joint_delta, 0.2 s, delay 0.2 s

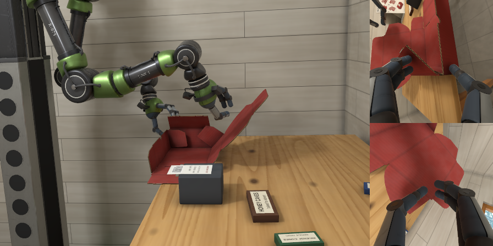R joints 7 13 97 12 -92 -70, 638 -156 978, 47 70 -53, 7 57 82, 13, tips 0 -16 145, 12 14 146, -12 14 146. L joints -4 -23 117 19 -84 -31, 410 85 876, 62 -59 -52, -54 17 -83, 74, tips 0 45 146, 12 -46 146, -12 -44 147. Torso joints 687. Base. Camera 673 -1435 1187, -13 97 -19, 99 12 -4

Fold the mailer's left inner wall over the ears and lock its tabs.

R504505493505510499501t500500500i500500500m500500500 L498501499498499502499t500500500i500502500m500500500 B500500500
